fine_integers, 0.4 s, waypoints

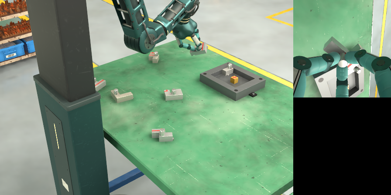R 504 87 115, 53 -5 -85, 65 -61 45, 10, tips 0 -12 151, 12 7 152, -11 6 151. Base. Camera -546 -998 806, 50 69 -53, 80 -60 -2
50411,8734,11519,24932,12008,6818,953,0,-1249,15127,1194,689,15180,-1119,646,15145,0,0,0

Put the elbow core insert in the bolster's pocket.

52459,4581,11733,28883,3594,4331,1898,0,1079,13676,-2006,-911,12680,1880,-853,12845,-8,0,4
